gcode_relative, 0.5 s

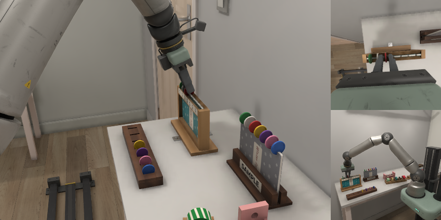R 483 -456 143, 0 -34 -94, -100 0 0, 16. Base. Camera -355 -192 473, 89 -21 -41, -25 -97 -4

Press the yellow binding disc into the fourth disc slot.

G91 G1 X-7.1 Y36.9 Z21.5 A-0.4 B-0.2 C0.0 S15.9
